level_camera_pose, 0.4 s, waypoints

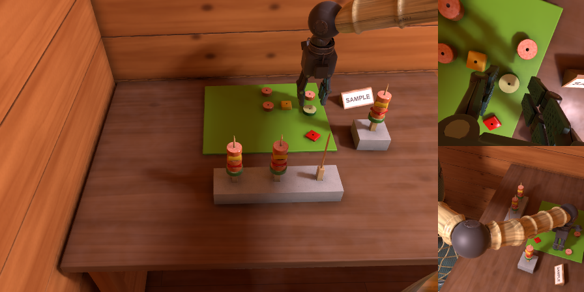R 242 663 831, -1 100 0, 100 0 0, 49. Base. Camera 725, -3 72 69, 100 4 0
R561666458499600500600500500049 B500500500

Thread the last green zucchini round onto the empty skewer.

R560674458499600501600501500049
